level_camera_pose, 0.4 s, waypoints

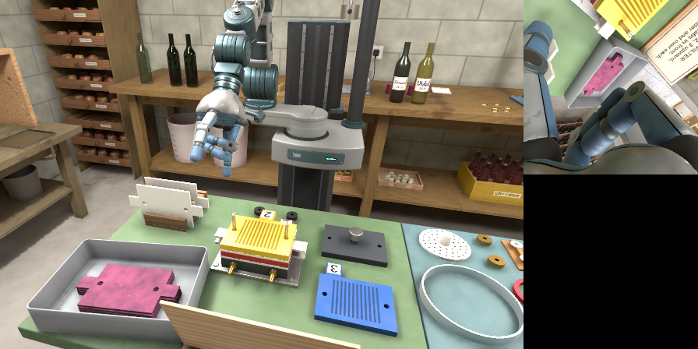R -102 308 618, -14 80 -58, -22 -59 -77, 160, tips 0 -93 158, -23 0 97, 0 92 157, 14 0 130. Base. Camera 510, 0 48 88, 100 -1 0
R475577404486580442478441423160t500500500i500500500m500500500r500500500 B500500500

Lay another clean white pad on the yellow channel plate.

R460580415483571432554449433160t500499500i499500501m500501500r502500498
